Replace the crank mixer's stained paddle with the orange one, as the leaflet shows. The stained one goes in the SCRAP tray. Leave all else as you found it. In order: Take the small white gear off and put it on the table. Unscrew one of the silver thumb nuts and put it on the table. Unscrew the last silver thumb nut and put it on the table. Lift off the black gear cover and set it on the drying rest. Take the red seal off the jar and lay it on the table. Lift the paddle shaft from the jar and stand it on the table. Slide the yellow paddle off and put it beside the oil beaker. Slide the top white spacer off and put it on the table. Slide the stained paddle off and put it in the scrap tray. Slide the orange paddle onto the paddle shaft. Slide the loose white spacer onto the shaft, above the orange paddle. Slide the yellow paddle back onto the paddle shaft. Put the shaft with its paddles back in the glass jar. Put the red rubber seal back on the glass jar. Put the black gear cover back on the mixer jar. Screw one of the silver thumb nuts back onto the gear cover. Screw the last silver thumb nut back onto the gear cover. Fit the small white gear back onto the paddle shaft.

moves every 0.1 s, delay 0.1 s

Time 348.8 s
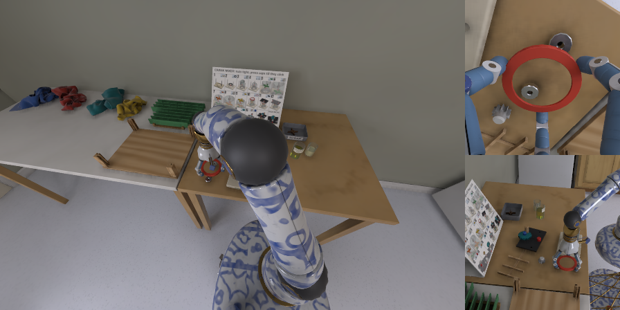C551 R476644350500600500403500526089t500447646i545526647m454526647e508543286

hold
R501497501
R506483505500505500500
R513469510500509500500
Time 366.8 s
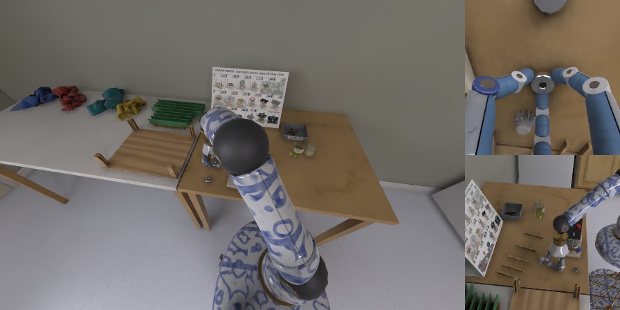C551 R479652361500600500424500565025t500479647i517510647m482510647e503549295

Rt500517491i479487486m521488487
Ri480488488
R500499500m520490489
R500495500t500513494i483489490m517492491
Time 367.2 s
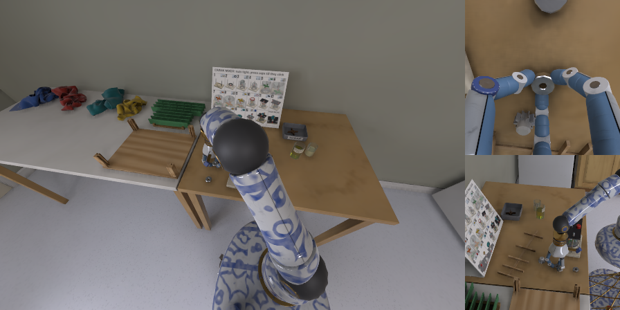C551 R479652361500600500424500565022t500481646i516510646m483509646e503549295

R500490500t500510496i486491493m514494494
R500486500i486490492
R500484500
R500489500
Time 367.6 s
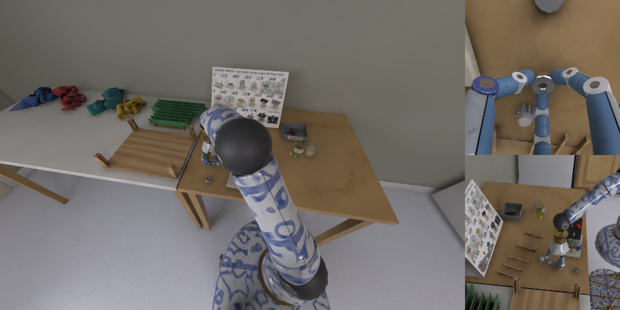C551 R479647361500600500424500565023t500480646i517510647m483509646e505548293

hold
hold
R500482500e500497495
R501464500
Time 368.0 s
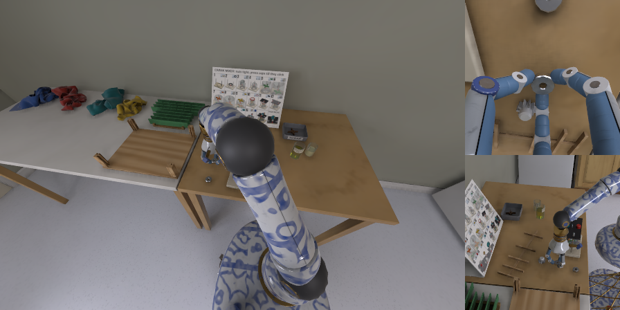C551 R479643361500600500424500565023t500480646i517510647m483509646e505547292

R505453497t500512495i484491492m515493493
R511451494t500513494i482489490m517492491
R521454489t500515493i480488489m519491490
R531461485t500516492i480487488m520490489
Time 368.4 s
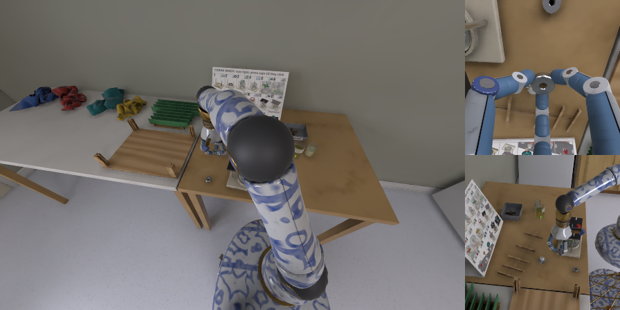C551 R484623359499600501424499565023t500481646i517510647m483509646e513540285

R539470480
R543477477
R545481476
R545482476
